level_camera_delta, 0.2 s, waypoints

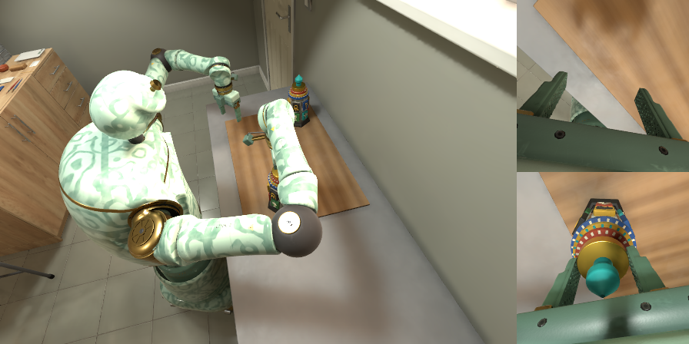R 9 583 465, 2 100 -1, -9 2 100, 58. L -190 636 837, 0 100 0, 77 0 -63, 86. Base. Camera 787, -8 78 62, 99 11 0

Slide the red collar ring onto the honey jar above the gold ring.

R500505501499551501490 L500500500 B500500500
